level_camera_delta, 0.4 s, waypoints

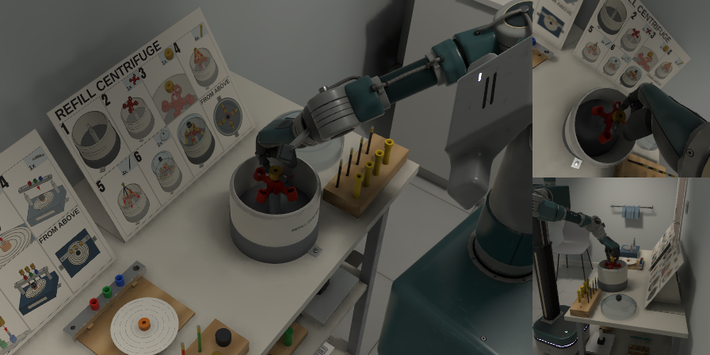R 29 1004 937, 1 100 -1, -77 1 64, 10, tips 16 30 124, 16 65 125, 7 44 63, -10 42 56, -22 41 52. Base. Camera 1169, 1 74 68, 100 -1 0

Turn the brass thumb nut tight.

R499500501501601499490t501512497i501489497m500500500r500501499l500500500 B500500500
